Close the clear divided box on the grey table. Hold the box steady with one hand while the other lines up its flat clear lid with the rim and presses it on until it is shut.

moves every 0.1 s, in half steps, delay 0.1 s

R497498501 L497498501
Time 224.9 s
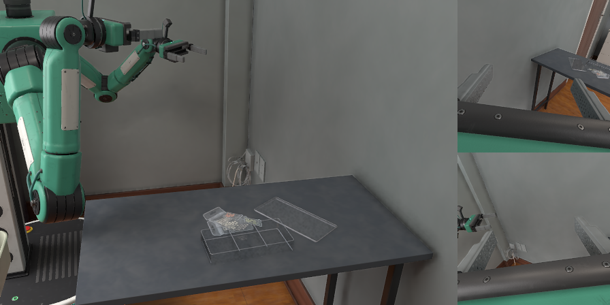C525 R450546527565507576576503435110e404633469 L473589651579508439439507421110e368644721

R507500498499500502500
R524502491499502504500
R538504488497502508500
R546508484497502509500
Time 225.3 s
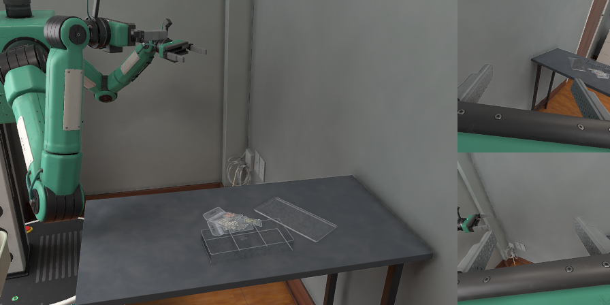C525 R454547526565509575575504434110e404632468 L473589651579508439439507421110e368644721

R551512481498504512500
R555514481498506512500
R562520479495506513500
R565526476495506515500
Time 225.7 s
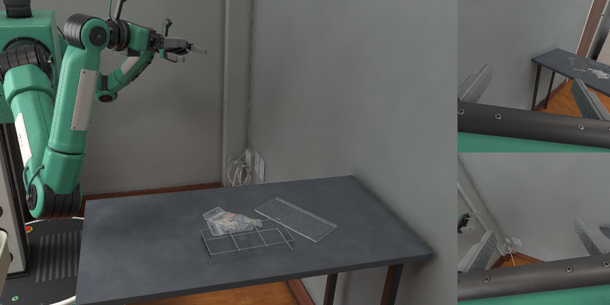C525 R466550521566516573573509432110e404629465 L473589651579508439439507421110e368644721

R568532475494508517500
R570538473492508516500
R572546470492510518500
R571554465490510518500
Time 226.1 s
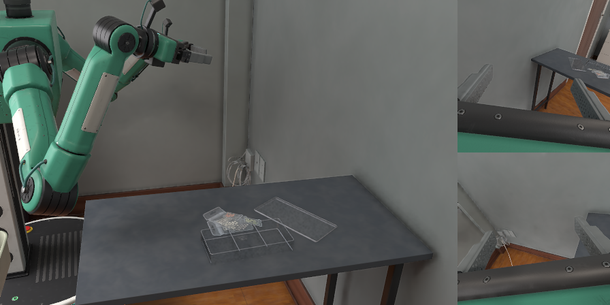C525 R483559515567529568567515428110e403624462 L473589651579508439439507421110e368644721

R568558462490510518500
R567564459489512520500
R564570454487512519500
R559574450485512518500
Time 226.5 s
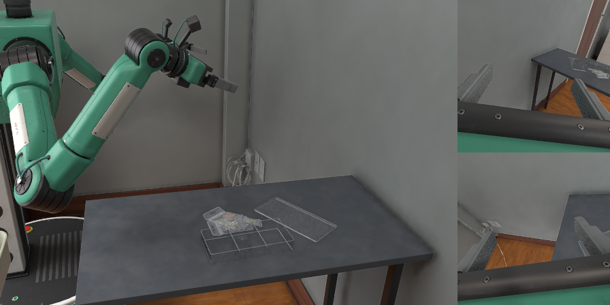C525 R498573506567544560559518421110e402619458 L473589651579508439439507421110e368644721

R552576448485514520500
R547578444483514519500
R540578440483512519500
R535580436483512519500
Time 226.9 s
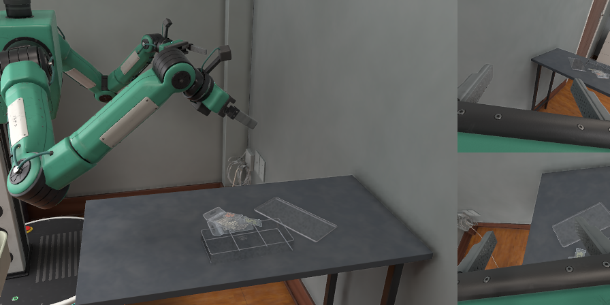C525 R510591494564560548548516414110e401613455 L473589651579508439439507421110e368644721

R526578435483512518500
R518574434482512517500
R512568434482512515500
R507562435482512515500e501486496
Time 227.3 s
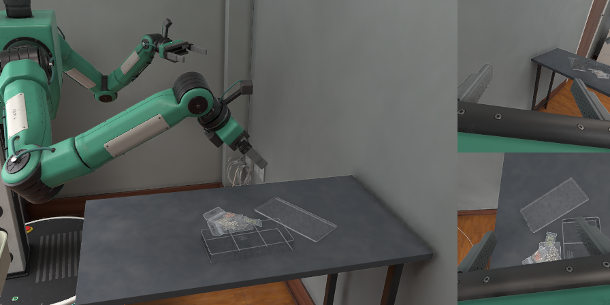C525 R516609479558574533539511408110e401608453 L473589651579508439439507421110e368644721

R501560435484510516500
R498552438485508514500
R494546443485508512500
R492538449486508510500
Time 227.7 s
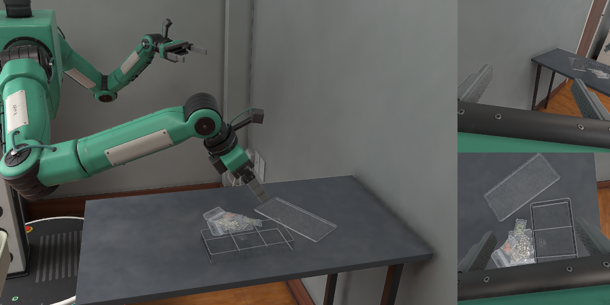C525 R517622464551584520532504405110e400605452 L473589651579508439439507421110e368644722

R493524464491506508500
R496508486
R496498499498500499500
hold
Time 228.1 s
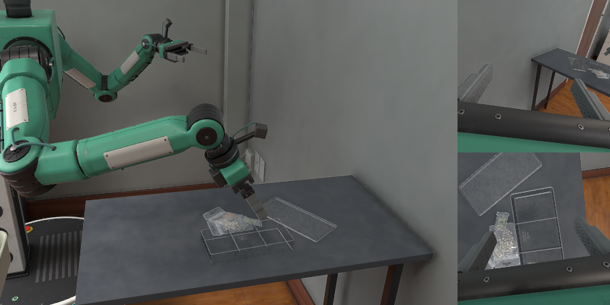C525 R516627458548587514528500404110e400603451 L473589651579508439439507421110e368644722

hold
R497502501
R497512501
R497528501
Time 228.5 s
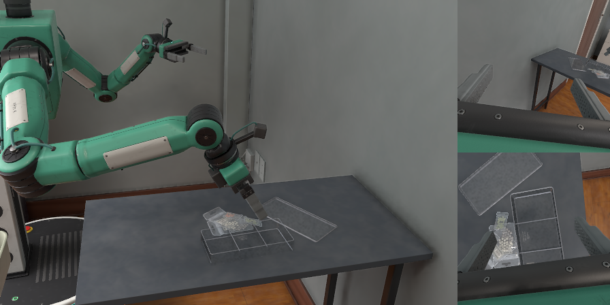C525 R516628458548587514529500404110e400603451 L473589651579508439439507421110e368644722

R496546501
R496558501
R496564501
R496560501500502500500e494534511
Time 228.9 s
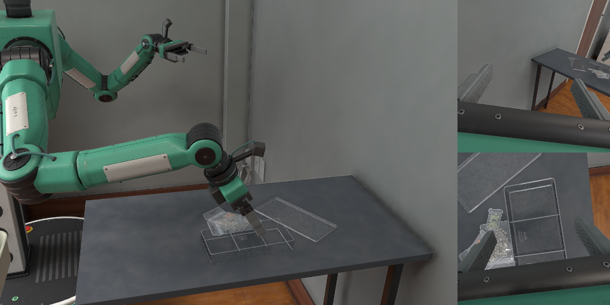C525 R516639458548587514529500404110e398608452 L473589651579508439439507421110e368644722

R496554501e498534512
R497542501
R497528501
R497512501
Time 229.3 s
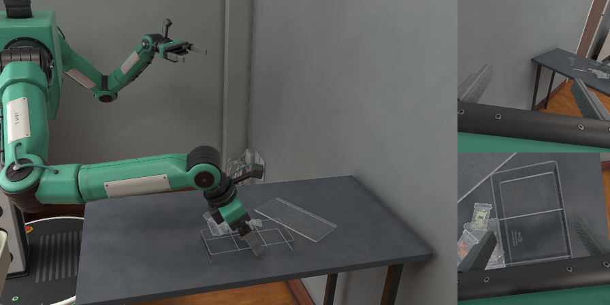C525 R516650458548587514528500404110e397614454 L473589651579508439439507421110e368644722

R497502501
hold
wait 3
R495494502
hold
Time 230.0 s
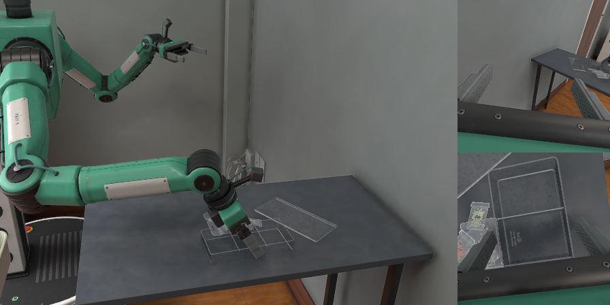C525 R516652458548587514528500404110e397615454 L473589651579508439439507421110e368644722

hold
R497496501
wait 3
R497496501500500500474
hold
hold
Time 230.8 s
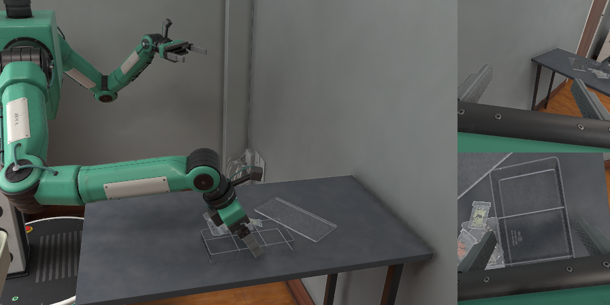C525 R515651458548587514528500404102e397615454 L473589651579508439439507421110e368644722

hold
hold
R497486501
R496472501501498498500
R487458508501490498500
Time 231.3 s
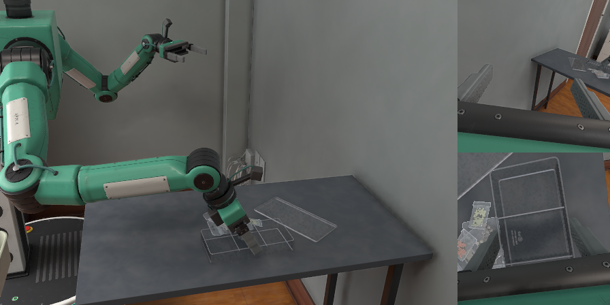C525 R515650458548587514528500404093e397614454 L473589651579508439439507421110e368644722

R477452518500480500500
R468464527500472500500
R460484531500466500500
R457498532500462500500
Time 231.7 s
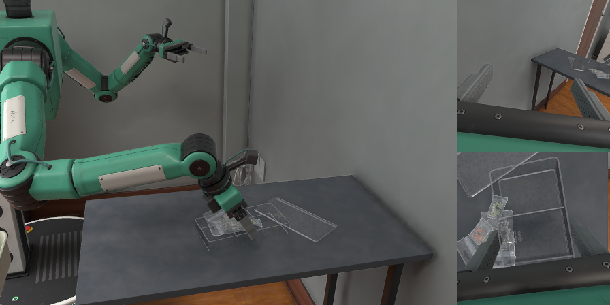C525 R511642461546587520541500409093e395612452 L473589651579508439438507421110e368644722

R457498532501462498500
R457498532501464498500
R457498532500462500500
R457496532500462500500
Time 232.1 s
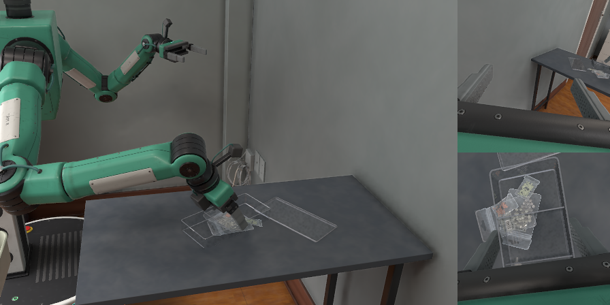C525 R502643468539586533565500424093e390615452 L473589651579508439438507421110e368644722

R458496530500464500500
R458498530500464500500
R455498531500462500500
R455498531500462500500
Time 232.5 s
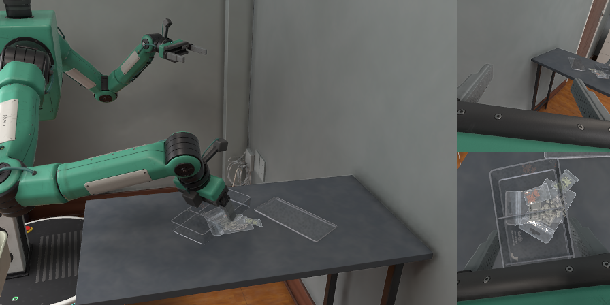C525 R494643475528587542584500445093e387616452 L473589651579508439438507421110e368644722

R456498529500464500500
R456498529500464500500
R456496529500464500500
R456498529500462500500
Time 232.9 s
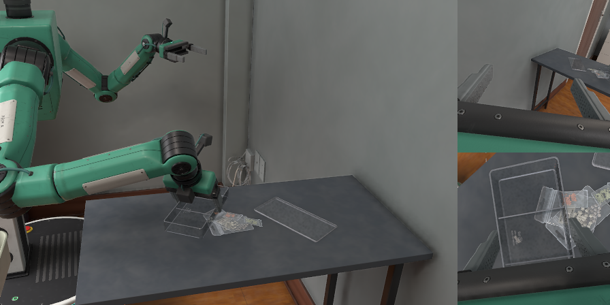C525 R484643482515587548596500471093e385616452 L473589651579508439439507421110e368644722

R457498527500462500500
R455498527500464500500
R455496527500464500500e496488494
R457498527500462500500e496472488
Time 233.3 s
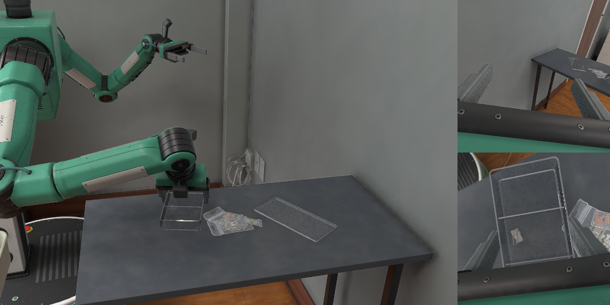C525 R475644488501587550600500499093e384616451 L473589651579508439439507421110e368644722

R459500528500464500500e498474489
R465516522500472500500e498490495
R474532514502480501500
R485532507502488501500
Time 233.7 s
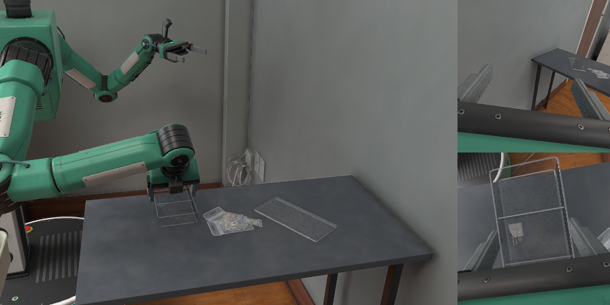C525 R466646493488587548597500525093e383613449 L473590651579508439439507421110e368644721

R495522502
R497510501
hold
hold
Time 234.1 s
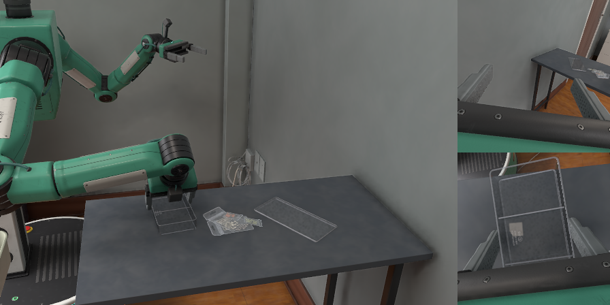C525 R465651494485587547595500530093e382613450 L473589651579508439439507421110e368644721

R497500501503500499517
hold
hold
R499496502
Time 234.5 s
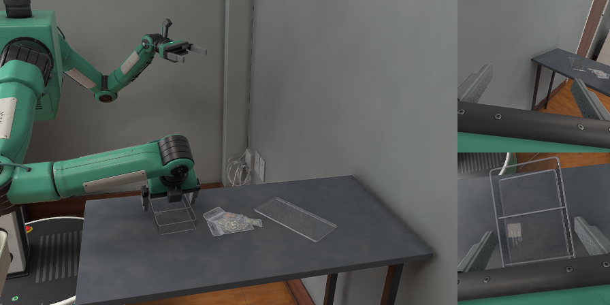C525 R465652494485587548595500530110e382614450 L473590651579508439439507421110e368644721

R499494502
R497486501 L497500497
R497474501500502500500 L495502490500502500500
R506460502500508500500 L494506479
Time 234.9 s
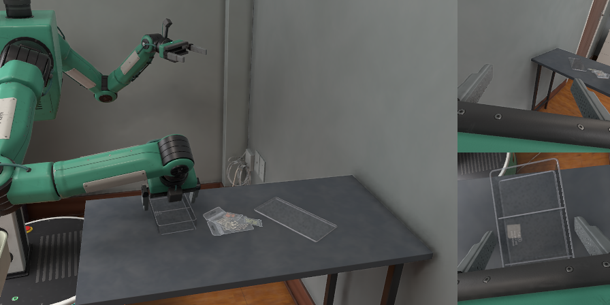C525 R465651494485586548595500530110e382614450 L473590650579508439439507421110e368644721

R516454503500518500500 L493508472500504500500
R527464503500528500500 L493514459502506501500
R532482505500534500500 L492518449501508503500
R535492503500536500500 L490520442501508503500
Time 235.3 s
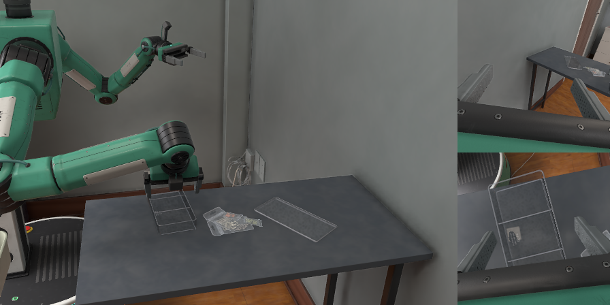C525 R468643494491586550598500518110e383612449 L472592644577509437436507423110e370646718

R537494504500536500500 L489522439501508503500
R537492504500536500500 L487520439501508503500
R535492503500536500500 L488520437501508503500
R535494503500536500500 L490522437502510501500
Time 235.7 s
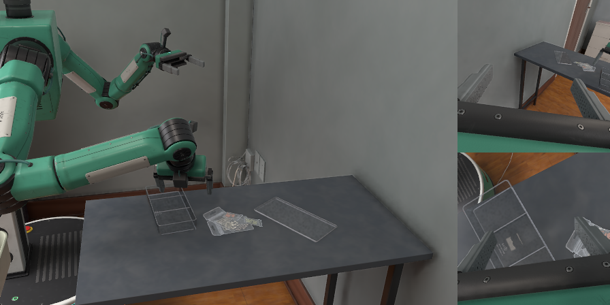C525 R477641495505586550599500490110e385612450 L470597630573511432431506427110e373649711

R535494503500536500500 L490522437502510501500
R535492502498536499500 L489520439501508503500
R535492502498536499500 L487520439501508503500
R535492502501536498500 L489522439501508503500
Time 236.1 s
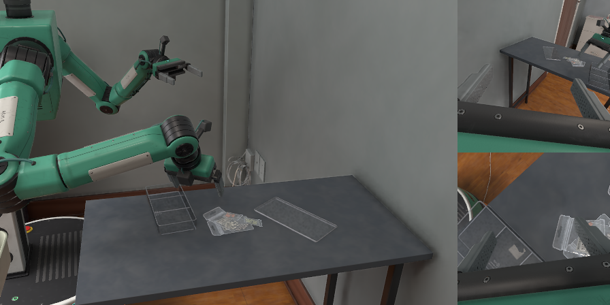C525 R485640495518587547593501463110e386612450 L469602616568513428427506432110e376652704

R534492501501536498500 L490522437501508503500
R534494501500536500500 L490520437502510501500
R534494501500536500500 L489520439502510501500
R534492501498536499500 L489522439501508503500
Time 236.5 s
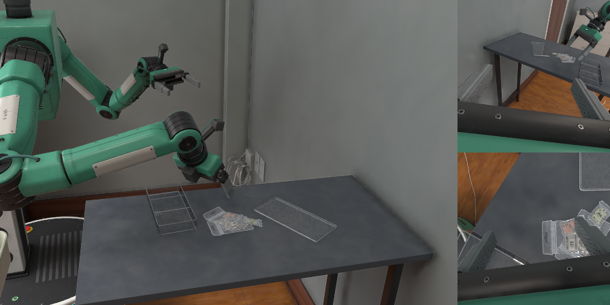C525 R493639495530586540579500439110e388610450 L467607602563514423422506438110e379654696

R534492499498536499500 L488522437501508503500
R534492499500536500500 L488520437501508503500
R534492499500536500500 L489520439501508503500
R534492501500536500500e525480502 L489522439501508503500
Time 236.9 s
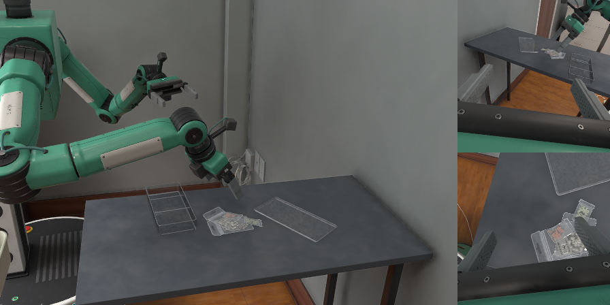C525 R501639495540587530560500420110e392605449 L465612587557516420418505443110e381656687

R532492500500536500500 L489522439501510503500
R532494500498536499500 L490520437501510503500
R532494498499536497500 L489520439502508501500
R530492498501536498500 L489520439502508501500
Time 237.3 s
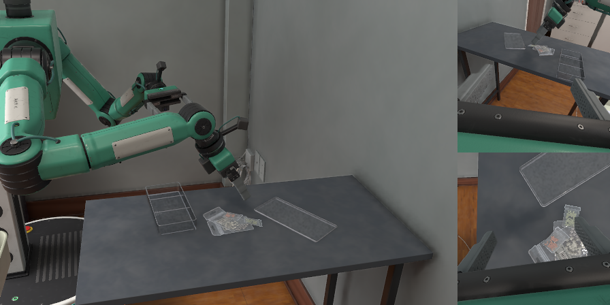C525 R509638495546587518535500406110e398600450 L463617573551518416414504448110e384657679

R530492498500538500500 L488522437501508503500
R530492500500536500500 L489520439501508503500
R530494500500536500500 L489520439501508503500
R530494500500536500500 L489520439501508503500
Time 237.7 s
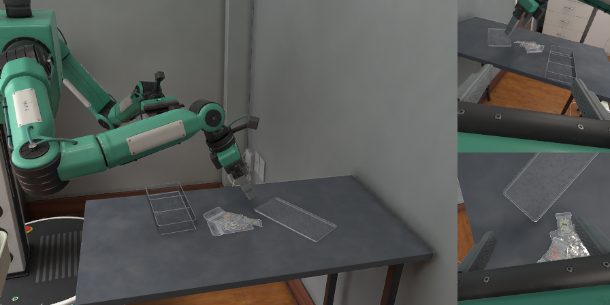C525 R517637494550587504508500400110e406604454 L461623559546520413411503454110e386657671

R530494500500536500500 L489522439501510503500
R530492500498536499500 L489520439502510501500
R530492500498536499500 L489520439502508501500
R528494499500536500500 L489520439501508503500
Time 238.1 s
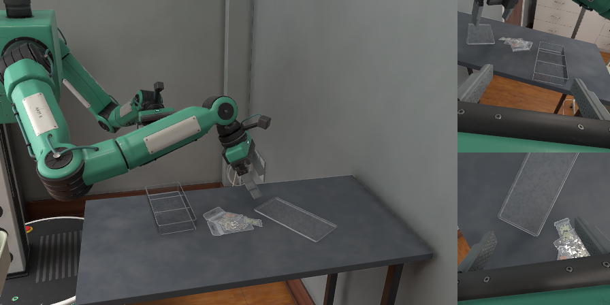C525 R524636494549587490480500402110e415611462 L459628545539522411408502460110e388655662

R528494499500536500500 L489520439501508503500
R529492501500536500500 L488520441501508503500
R529492501500536500500 L490518448502508501500e517484470
R527492501498536499500 L491514457500506500500e526478486
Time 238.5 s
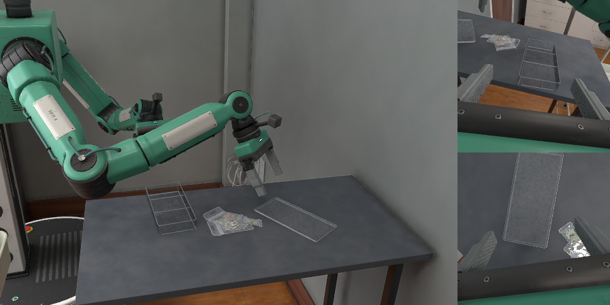C525 R531635494544587477454500411110e425615471 L458633531533523409406501466110e391653653

R525494502498534499500e542490538 L493510466499504502500e531474496
R521494501500528500500e535480527 L495508477e522478497
R515492499500520500500e527484520 L494504485500502500500e511488493
R506494502500512500500e514492513 Le504496493
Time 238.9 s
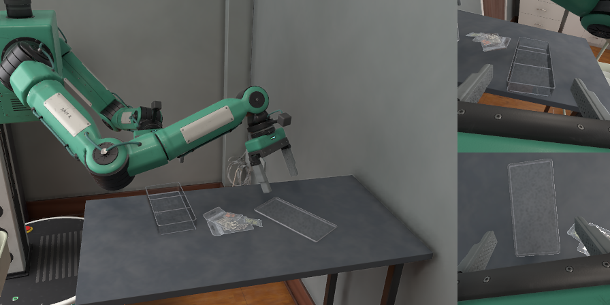C525 R537634493537587467433500426110e434613479 L457636523530524408405500469110e396649651

hold
L497496501
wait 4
L495496502
hold
